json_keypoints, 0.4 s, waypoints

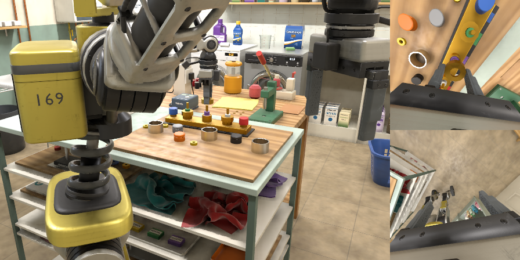R 342 -317 314, 0 0 -100, 0 -100 0, 110. L 451 509 126, 0 -1 -100, 53 85 0, 46. Base. Camera -26 -730 482, 31 89 -34, 95 -33 0
{"right": {"points": [341.6, -316.5, 434.3, 341.6, -251.5, 314.3, 341.6, -381.5, 314.3]}, "left": {"points": [451.5, 509.5, 245.6, 469.0, 536.7, 125.5, 434.0, 481.0, 125.8]}, "base": [0.0, 0.0, 0.000]}

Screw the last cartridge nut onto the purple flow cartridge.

{"right": {"points": [341.5, -316.6, 434.2, 341.6, -251.6, 314.2, 341.5, -381.6, 314.2]}, "left": {"points": [450.2, 508.5, 225.7, 465.1, 531.5, 105.6, 435.3, 484.4, 105.8]}, "base": [-0.2, 0.1, 0.000]}
